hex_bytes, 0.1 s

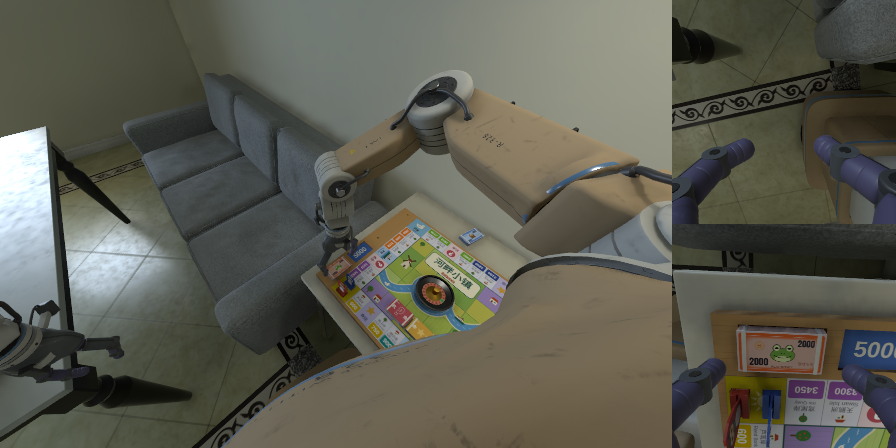R 11 580 329, 4 100 -4, 76 0 65, 86, tips 0 -51 146, 0 51 146. L -482 533 69, 0 100 0, 87 0 50, 43, tips 0 30 146, 0 -30 147. Base. Camera 639, 0 78 63, 100 0 0

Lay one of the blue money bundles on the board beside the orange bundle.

7BC87776E8317FC9A55268008008008008008007FF7F9802800800800A78800800800800800800800800800
